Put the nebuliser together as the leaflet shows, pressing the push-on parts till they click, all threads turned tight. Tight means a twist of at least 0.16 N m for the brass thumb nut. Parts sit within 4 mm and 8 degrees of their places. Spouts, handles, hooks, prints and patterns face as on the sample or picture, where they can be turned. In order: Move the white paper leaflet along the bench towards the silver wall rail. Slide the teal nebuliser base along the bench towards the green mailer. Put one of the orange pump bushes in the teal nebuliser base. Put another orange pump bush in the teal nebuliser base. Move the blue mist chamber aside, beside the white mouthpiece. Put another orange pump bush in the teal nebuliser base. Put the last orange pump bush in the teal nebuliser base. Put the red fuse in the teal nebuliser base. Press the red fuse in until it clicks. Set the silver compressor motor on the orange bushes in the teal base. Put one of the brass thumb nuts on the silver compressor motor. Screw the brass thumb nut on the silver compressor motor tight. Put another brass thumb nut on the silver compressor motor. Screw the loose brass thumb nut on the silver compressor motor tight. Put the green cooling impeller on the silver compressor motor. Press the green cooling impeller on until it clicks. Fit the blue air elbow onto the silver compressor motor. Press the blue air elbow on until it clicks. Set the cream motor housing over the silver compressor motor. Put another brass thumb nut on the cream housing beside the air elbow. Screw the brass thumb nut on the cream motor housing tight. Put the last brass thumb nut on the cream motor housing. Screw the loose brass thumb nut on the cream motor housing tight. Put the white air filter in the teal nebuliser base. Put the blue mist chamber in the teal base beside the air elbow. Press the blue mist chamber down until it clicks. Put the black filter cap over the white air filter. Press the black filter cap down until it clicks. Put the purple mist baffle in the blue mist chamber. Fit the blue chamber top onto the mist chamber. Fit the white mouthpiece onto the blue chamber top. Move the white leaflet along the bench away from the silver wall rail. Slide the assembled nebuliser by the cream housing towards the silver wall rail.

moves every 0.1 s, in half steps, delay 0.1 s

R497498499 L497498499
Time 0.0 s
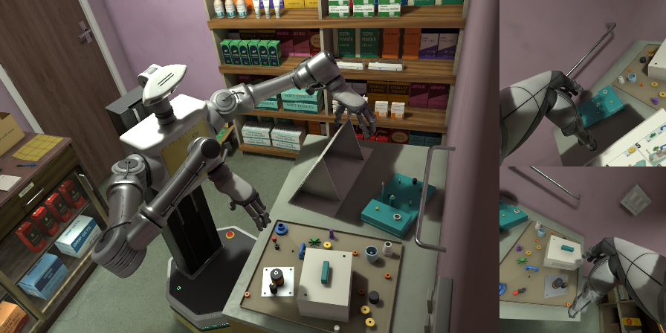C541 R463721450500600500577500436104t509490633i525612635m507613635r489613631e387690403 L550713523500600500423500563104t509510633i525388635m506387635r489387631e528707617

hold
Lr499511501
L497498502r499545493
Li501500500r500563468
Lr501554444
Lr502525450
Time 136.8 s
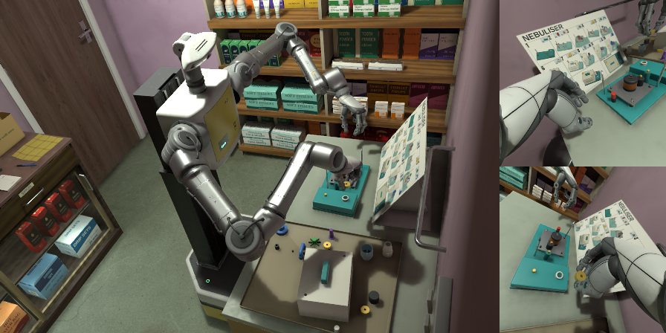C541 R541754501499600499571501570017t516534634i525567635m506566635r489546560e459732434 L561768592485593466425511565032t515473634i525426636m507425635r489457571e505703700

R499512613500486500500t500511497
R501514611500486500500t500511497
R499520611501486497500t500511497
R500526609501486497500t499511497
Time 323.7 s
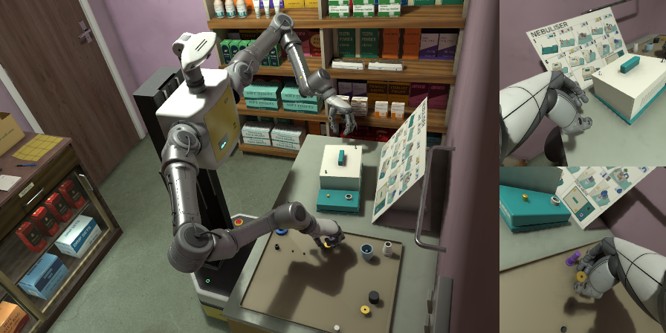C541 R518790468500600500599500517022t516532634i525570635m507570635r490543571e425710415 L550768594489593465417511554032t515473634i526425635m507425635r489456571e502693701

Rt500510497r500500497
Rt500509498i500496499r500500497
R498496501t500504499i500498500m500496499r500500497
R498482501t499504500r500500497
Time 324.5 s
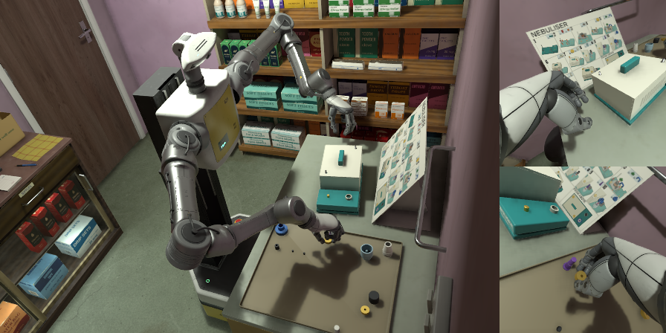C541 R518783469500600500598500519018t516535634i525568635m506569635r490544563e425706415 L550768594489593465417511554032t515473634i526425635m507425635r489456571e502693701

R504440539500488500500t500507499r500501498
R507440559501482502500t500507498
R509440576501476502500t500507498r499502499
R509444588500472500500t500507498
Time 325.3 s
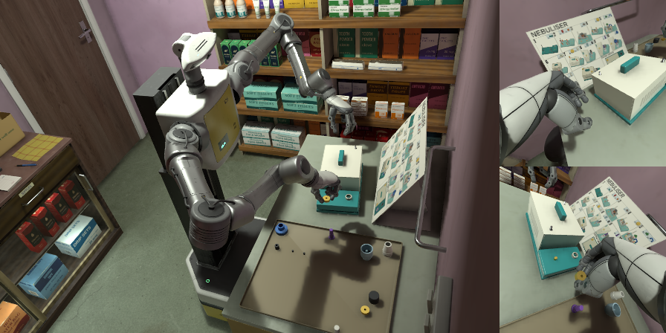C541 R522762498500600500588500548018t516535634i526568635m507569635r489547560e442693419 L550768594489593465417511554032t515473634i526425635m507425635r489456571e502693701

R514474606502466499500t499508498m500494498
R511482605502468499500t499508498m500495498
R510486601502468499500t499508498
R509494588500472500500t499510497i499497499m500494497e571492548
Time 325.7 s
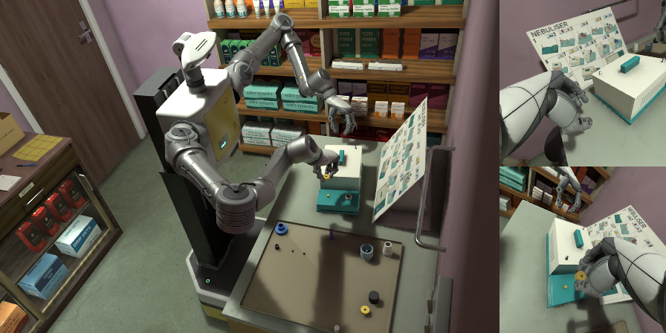C541 R525757520500600500574501567018t516535634i526568635m507569635r489547560e459690427 L551769594489593465417511554032t515473634i526425635m507425635r489456571e502693701

R508502572500478500500t500511497i499496499m500493497e558496542
R504510545502486499500t499511497e536508527
R501516525502492499500t499507498i500498500m500495499e520514514
R497512510t499507498
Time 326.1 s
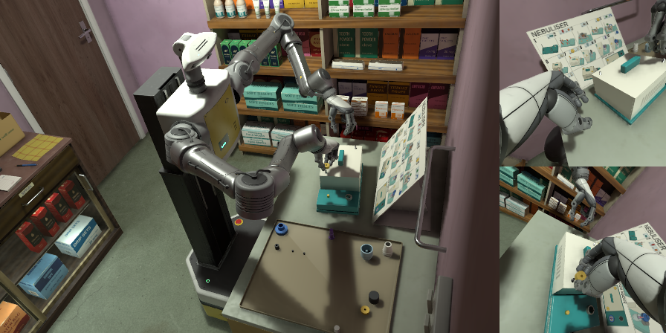C541 R527758533499600500564501577017t516535634i525567635m507569635r489547560e471690436 L551769594489593464417511554032t515473634i526425635m507425635r489456571e502693701

Rt499507498
Rt499507498
Rt499507498
Rt499507498
Rt499507498
R499500496t499507498
Rt499507498
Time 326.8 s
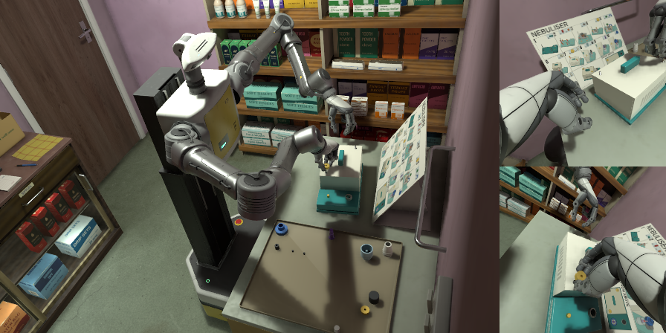C541 R527760534500600500563500578018t516535634i526568635m507569636r489547560e472691437 L551768594489593464417511554032t515473634i526425635m507425635r489456571e502693702

R497498497t499507498
Rt499507498
Rt499507498
Rt499507498
R497500499t499507498
R495502498t499507498
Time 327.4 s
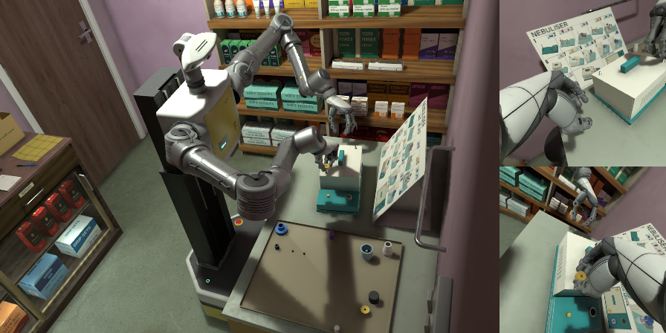C541 R527760534500600500563500578018t516535634i526568635m507569636r489547560e472691437 L551768594489593464417511554032t515473634i526425635m507425635r489456571e502693701

R492504496t499507498
R493506498t499507498
R496508500t499507498
R497508499t499507498
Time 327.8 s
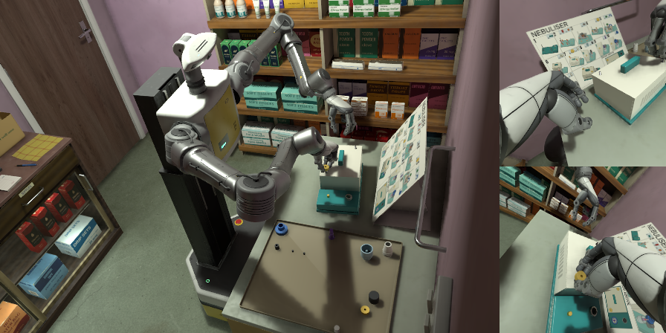C541 R527760533500600500563500577018t516535634i526568635m507569636r489547560e471692436 L551768594489593464417511554032t515473634i526425635m507425635r489456571e502693701

R497506499t499507498
R497506499t499507498
R497506499t499507498
R497506499t499507498
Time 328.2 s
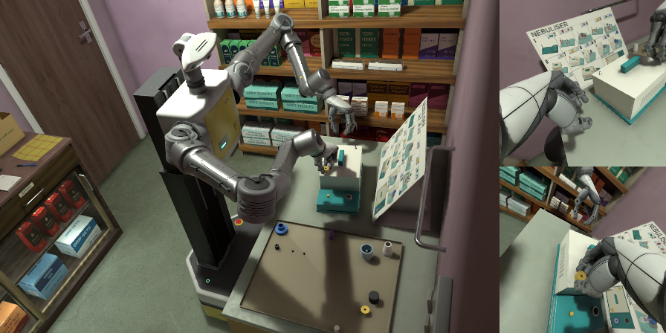C541 R527762533499600500563500577018t516535634i526568635m507569636r489547560e471694436 L551768594489593464417511554032t515473634i526425635m507425635r489456571e502693701

R497504499t499507498m499494497
Rt499507498
Rt499508498
Rt499509497i499497499
Rt499511497m500494498
Rt499505499i500498500m500497499
Rt500499500i501500500m500499500
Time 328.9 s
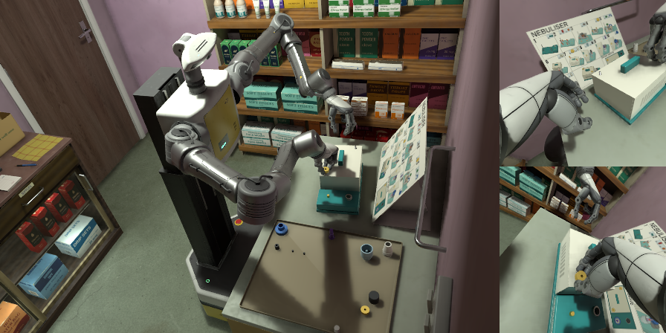C541 R527763533500600500563500578019t516533634i526567635m507569635r489547560e471695436 L550768594489593464417511554032t515473634i526425635m507425635r489456571e502693701

R497498499i500501500m500501500
Rt500499500
R497498499t500499500i500502500m500501500
Rt500499500i500502500m500501500
R497490499t499495500i500505500m500505500
R497478499t499496500
R499470498502502499500m500503500r500499503
R500474494503506501500t500498500i500502500r500499505
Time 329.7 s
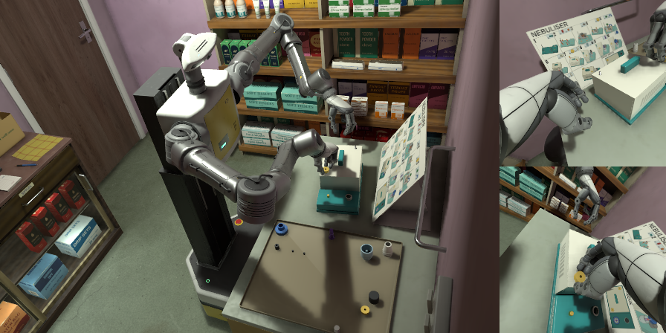C541 R527762533500600500563500577028t515529634i526573635m507574635r489547560e471693436 L551768594489593464417511554032t515473634i526425635m507425635r489456571e502693701

R501482487503514503500r500499506 L497488497
R504490482505520502500t500498500r500499506 L495474491502502499500
R505496479508524504500r501499505 L490458478504508499500
R504500477508524504500r501498504 L483450459506514498500
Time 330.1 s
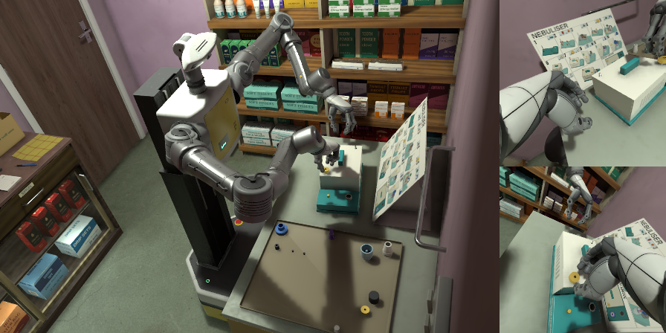C541 R527758532498600502568500573031t515528634i526574635m507575635r489546566e469692435 L550767594489593464417511554032t515473634i526425635m507425635r489456571e502692701

R503502480505522502500 L480456452507518497500
R501502487504516500500r500499502 L479470455507518497500
R501502491504510500500 L482480462507516495500
R499502492503508501500 L484484463505514496500e535490474
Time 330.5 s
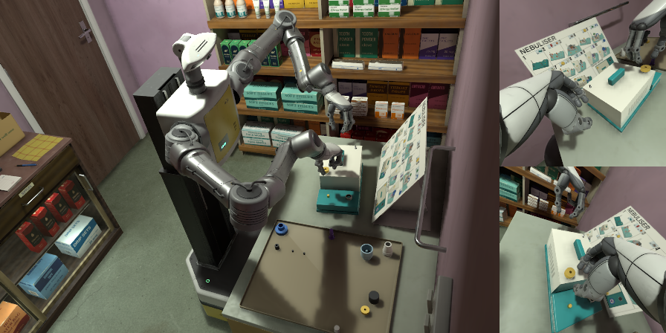C541 R529758528497600507580498560032t515527634i526575635m507575635r490543571e466696432 L547758586487595470424509564032t515473634i526425635m507425635r489456571e506689698

R499500492503510501500 L483486461505512496500e542464463
R500500489503512501500 L483484455507514495500e548444452
R503504484505516502500 L477484443509520495500e557444436
R504506482507520502500 L472482431511526494500e563452428
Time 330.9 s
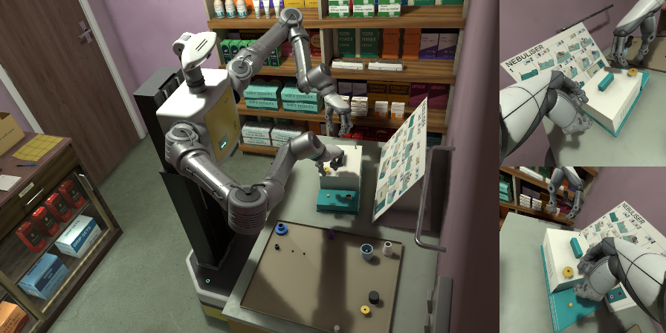C541 R529759526497599510584498555032t515527634i526575635m507575635r489543571e465697431 L544756578487596476430509571032t515473634i526425635m507425635r489456571e514684691

R506508476509526501500t500503500i500497500m500496500 L466484421512530493500e569468417
R505512473511532500500t501507500i500493500m500493500 L463488411512532491500e572480407
R506514470513536500500t502510500i500490500m500490500 L461492406511534489500
R505518468513536500500t502510500i500489500m500490500 L460496404510536488500
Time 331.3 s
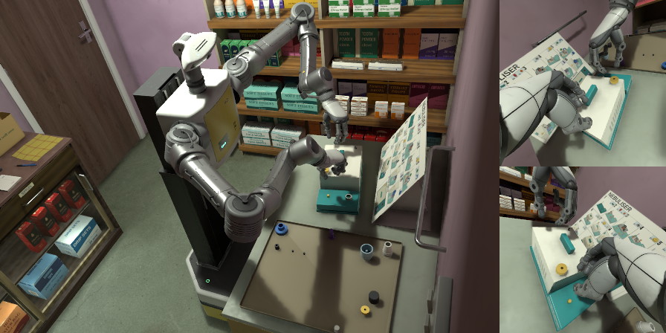C541 R531760522497599516592496539026t515529634i526572635m507571635r489543571e461703429 L538753563488598486446505584032t515473634i526425635m507425635r489456571e527676675

R507522467513536500500t500501500i500499500m500499500 L461500406510536488500
R506526470511536500500i499500500m501500500 L460504408510534486500
R505528475510532498500t500500501i500498500m500498500e480546497 L464508420508530486500
R503532480507526497500t500503500 L469512433505526490500
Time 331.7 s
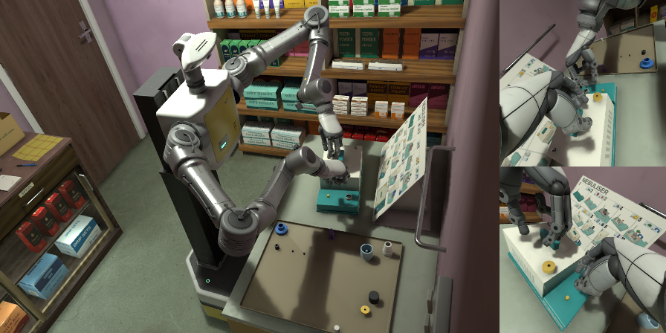C541 R533765516502597525599494513014t516535634i525565635m507565635r489543571e455713426 L531754544494600496469502595032t515473634i526425635m507425635r489456571e540674653

R503534484506518498500t501504500 L479516455504518492500e520502433
R502534493504512499500t500503499 L486520473500510496500e513512455
R499524498t501507498i499497499m500497499r500500498 L494516489499504498500e508512480
Rt500501500i500499500m500499500r499500500 Le504510492
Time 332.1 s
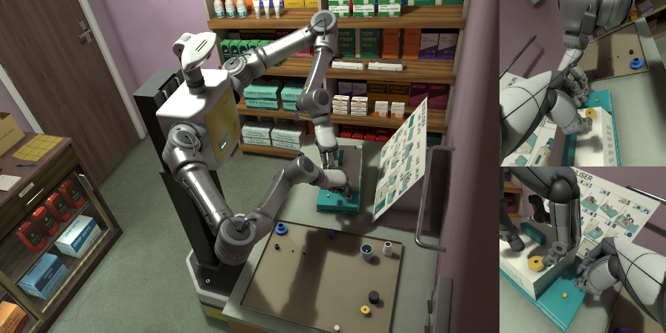C541 R534772512507595529600493499007t517538634i526561635m507562635r489543571e452721426 L527757534500600500483500598032t515473634i526425635m507425635r489456571e544674639

Rt500501500r499500500
Rt500504499i500498499m500498499r500500499
Rt500499501i500501500m500501500r501500500
hold
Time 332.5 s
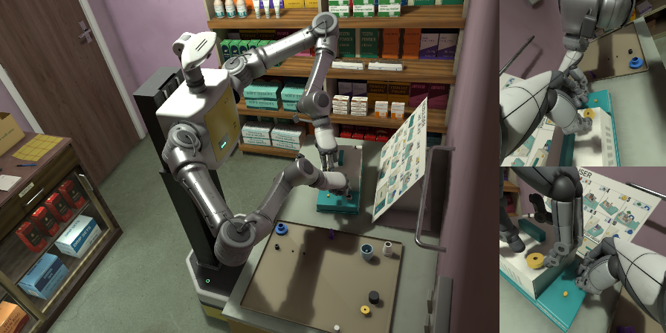C541 R534773512508595529600493498000t517543633i525559635m507559634r489543570e451723427 L527758533500600500483500599032t515473634i526425635m507425635r489456571e545675638

R499498503m500502501r500500501 L498498501
R500498504
hold
hold
hold
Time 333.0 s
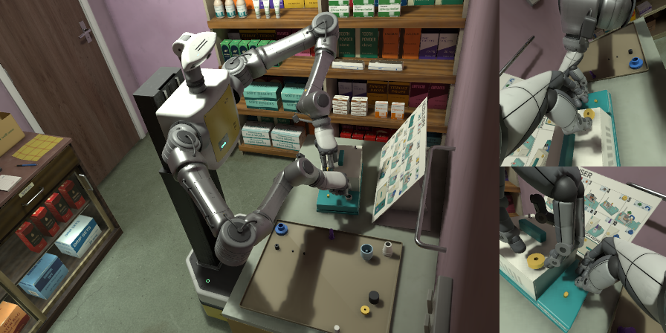C541 R534773513508595529600493498006t517540635i526561635m507561635r489543571e452723427 L527758533500600500483500599032t515473634i526425635m507425635r489456571e545675638

R498504501 L500510504
R498512501 L500520506
R498516501 L500524506
R498516501 L500520504
R498516501 L498512501
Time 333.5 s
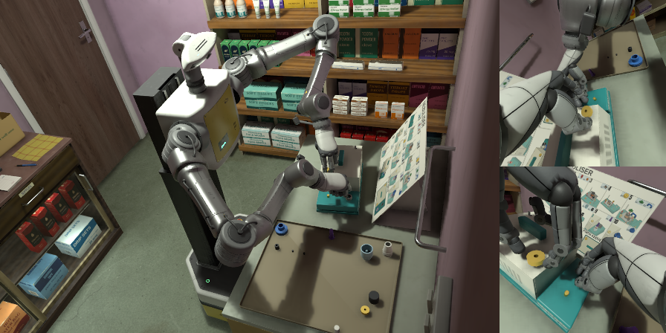C541 R534775513508595529600493498006t517540635i526561635m507561635r489543571e451725427 L527761534500600500483500599032t515473634i526425635m507425635r489456571e545678639

R498516501
R498516501
R498514501
R498514501
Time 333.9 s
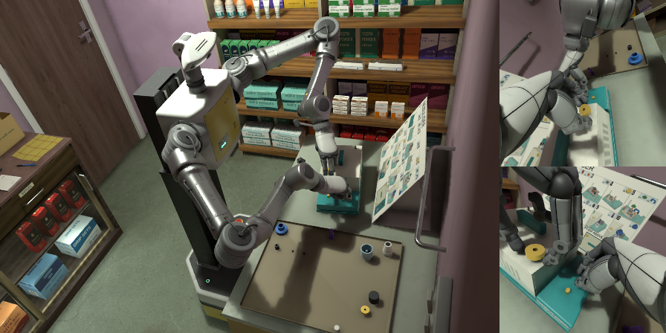C541 R534779513508595529600493498006t517540635i526561635m507561635r489543571e451727428 L527763534500600500483500599032t515473634i526425635m507425635r489456571e546680639

R498514501
R498520501
R498524501
R498526501
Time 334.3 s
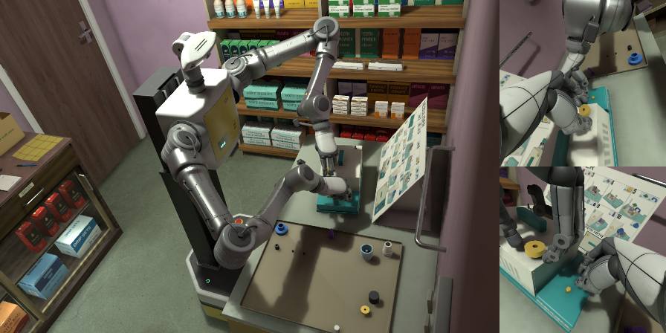C541 R534780513508595529600492498005t517540634i526561635m507561634r489543571e450729428 L527763534500600500483500599032t515473634i526425635m507425635r489456571e546680638

Rm500501502
hold
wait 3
Rm500502503 L503498501
hold
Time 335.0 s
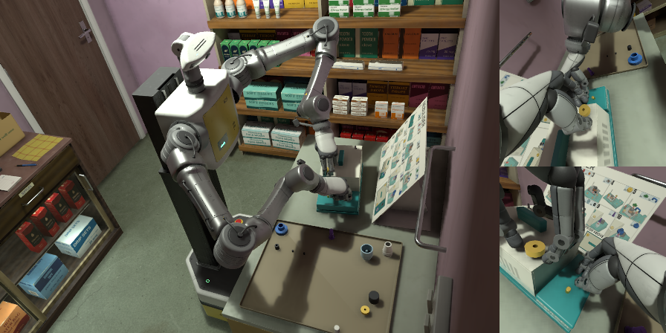C541 R534780513508595529600492498005t517540634i526561635m507561634r489543571e451729428 L527763534500600500483500599032t515473634i526425635m507425635r489456571e546680638

hold
Rt500501500
Rm501503503
hold
Rm501504504 Le501514502
Rt500501500 Le502538512
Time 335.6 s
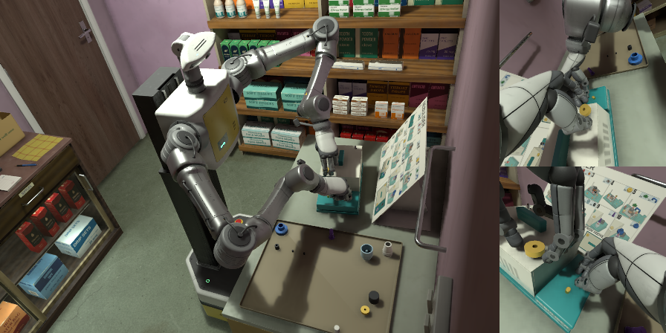C541 R534780513509595528600492498005t517540634i526561635m507560634r489543571e451729428 L527763534500600500483500599032t515473634i526425635m507425635r489456571e546680639

Le503562518
Rm500505504 Le502574523
Rm500506504 Le499582522
Le497584516
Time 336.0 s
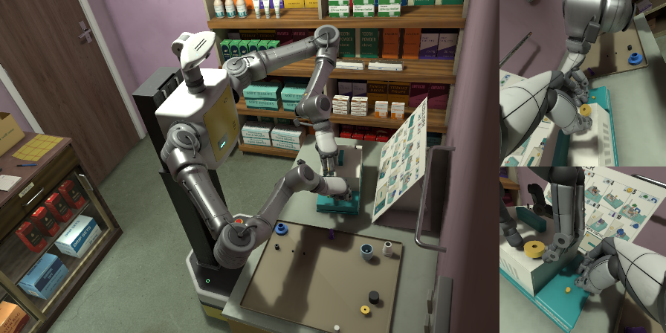C541 R534780513509595528600491498004t517540634i526561635m507559634r489543571e450729428 L527763534500600500483500599032t515473634i526425635m507425635r489456571e546691642

Rt500501500m500507504 Le495584515
Le494570507
Rm500508505
L500500500
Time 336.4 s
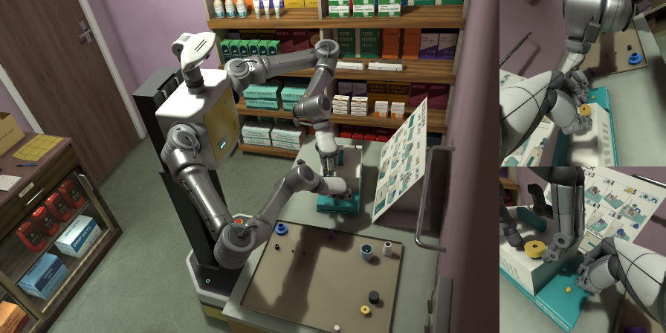C541 R534780513509595528600491498004t517541634i526561635m507560634r489543571e451729428 L527763534500600500483500599032t515473634i526425635m507425635r489456571e545707645

Rm500508505
Rt500499500m500509505
Li500499500
Rm500510506 L500500500500526500500
L500502500502568499500t500496500i499502500m500502500
L502500499500594500500t500498500i500503500
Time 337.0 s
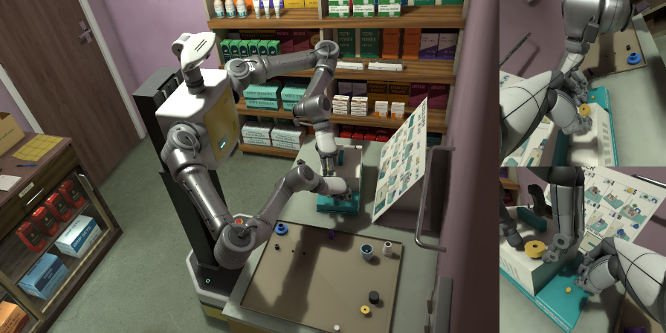C541 R534780513509595528600491499004t517541634i526561635m507559634r489543571e451729428 L527763534500600500489500599032t515473634i526425635m507425635r489456571e545707646

Rt500498500m500511506 L506496498498598501500t500498500i500501500m500501500
L503494497498586501500t500493499i500503500m500504499r500500497
Rt500498501m500512507 L499494496499554503500t500498500m500503500r500500501
L497496499501524502500t500498500i500504500m500504500r500500501
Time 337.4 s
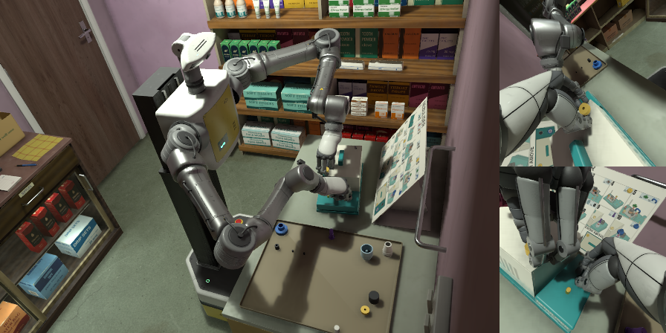C541 R535780513509595528600491499004t517540634i526561635m506559634r489543571e451729428 L528764534501600500551499586026t515470634i526427635m507427635r489456571e547693640

Rt500502500i500499500m500503503 L498500501501508502500t500499501i500504500m500503501
Rt501508498i499496499m500499500r500501497 L501500502500514500500i500504500m500504500
Rt501508497m500498499r500500497 L503502501502550499500t500501500i500499500m501500500
Rt500504498i500498499m500499500r500500497 L502500499502592499500t500497499i500502499m500502499r500500499
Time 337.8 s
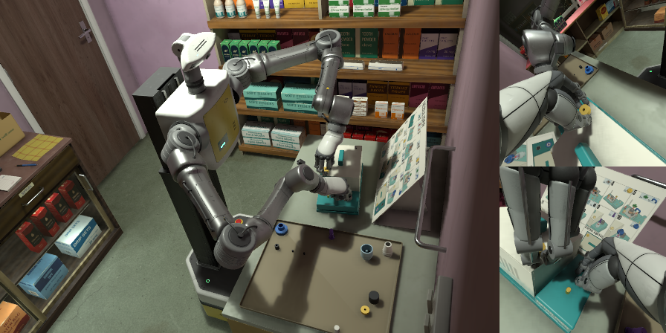C541 R535780513509595528600491499001t517543634i525560635m507559634r489544571e451729428 L527763534500600500562500578020t516467634i526431635m506431636r489456571e548693637

R493522498t499499500m500500502r500500497 L499500496501616502500t500492497i499505498m500505498r500500497
Rt499501500m500500502r500500497 L497498497501620502500t501489497i499507498m500506498
Rt500505498i499497499m500498501r500500497 L496500500500618500500t500491498r500500497e501516387
Rt500506498m500497501r500501497 L496500500500620500500t500491497i499506499m500505498r500500497
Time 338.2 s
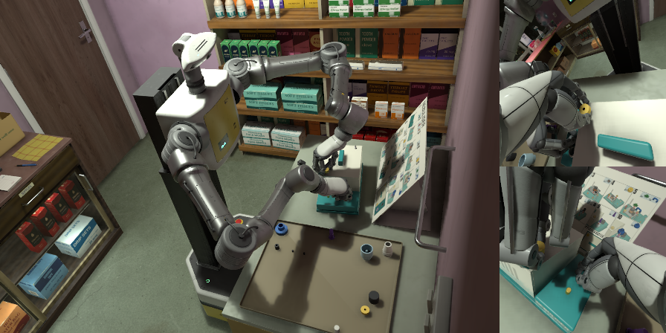C541 R535781513509595528600491499000t518546632i525559634m507558632r489544566e451730428 L528763534500600499598500518017t516465633i526431635m507432635r489456569e550700620

Rt500506498i499496499r500501497 L496498501501620497500t500490497m500505498r500500497e489498389
Rt500505498r500501497e501506502 L498498501501608497500t500492498i499503499m500503499e487486407
Rt500505499 L498498501503566497500t500497500i500501500m500501500r500500501
Rt500504499i499497499r500501498 L498498501504512499500t500499500i500499500m500499500r500500502
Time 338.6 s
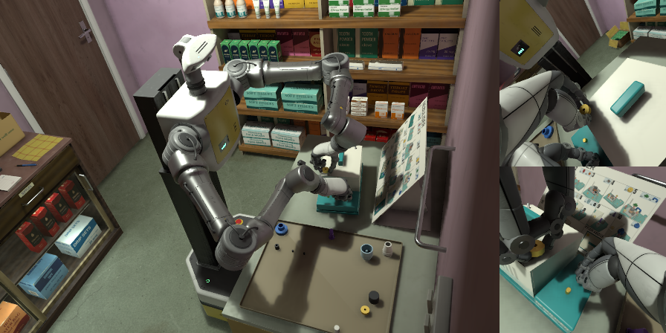C541 R535781513509595528600491499000t518548632i525558634m507557631r489545563e451730428 L527764534500600498586500448017t516466634i526433635m507433634r489456566e548700601

Rt498492502i500503501m500503503r500499507 L499500503502450499500t500501500i500499500m500499500e507496530
Rt498490503m500504504 L501500502500406500500m500498500
Rt498488503m500505504r500499506 L501500504500384500500t500500499i500498499m500498500
Rt498488503m499506505r500500505 L502500506500380500500t500501500m500498500e509492605
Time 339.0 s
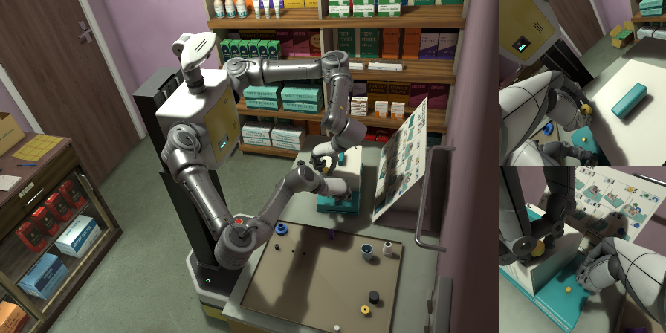C541 R535781513509595529600491499000t518547632i525560635m507557631r489544565e451729428 L527763534500600500588500452020t516468634i526431635m507432635r489456568e549698604

Rt497486503 L500500504500380500500i500499500
Rt497485504m500507506 L501498502498380501500m500499500
Rt497485504m500508507 L501500502498382501500m500499500r500500501e490468600
Rt497485504m500509507 L501500502498392501500t500499500i500499500m500501500r500500504
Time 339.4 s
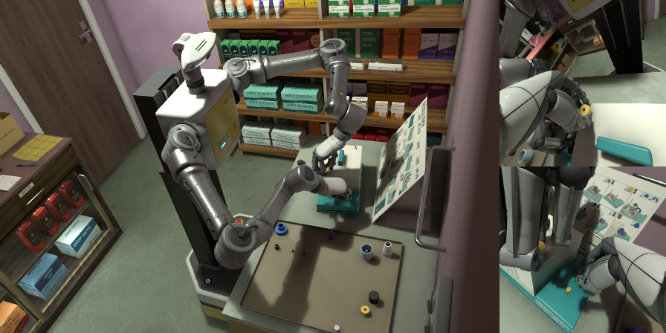C541 R535781513509595529600491499000t518545633i525561635m506557632r489544571e451729428 L527763534501600501595499532023t515469634i526429635m507430635r489456568e549695626

Rt497485504m501511508 L498498501496432501500t501496500i500503500m500504500
Rt497485503m501512507 Lt500499500i500499500m500500501
Rm501513507 Lt500495499i499501500m500501499r500500499
Rt497486502m501514507 L500500500500510500500t500492497i499502499m500503498r500500497
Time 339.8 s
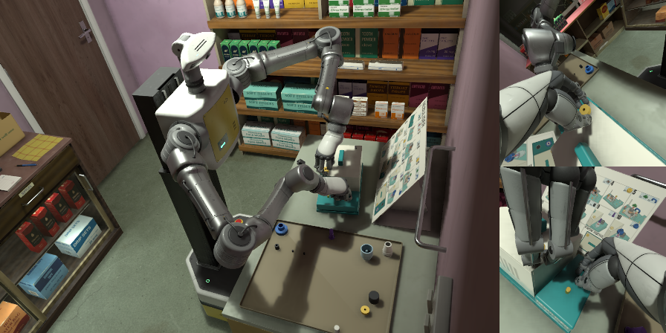C541 R534780513509595528600491498002t517541634i525561635m506557634r489544572e451729428 L527763534500600500560500580020t516467634i526430635m507431635r489456571e547690636

L500500500500548500500t500494499m500503499
Rm501515507 L500500500500590500500t500496499r500500497
Rt498487502m501516507 L499498498500614500500t500496499i500504499m500503499r500500497e513538403
L497498497500620500500t500494499m500504499r500500497
